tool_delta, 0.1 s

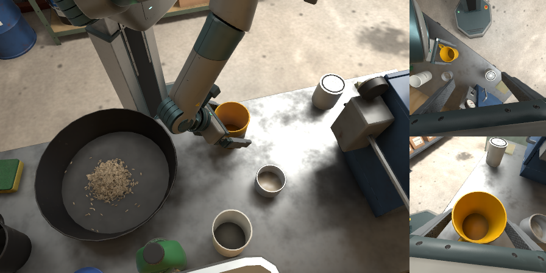R 66 757 440, 56 76 33, 51 0 -86, 128. L 231 370 556, 0 100 0, 53 0 85, 128. Camera 1697, -2 88 47, 100 2 0

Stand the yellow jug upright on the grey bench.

R500500494 L500500500
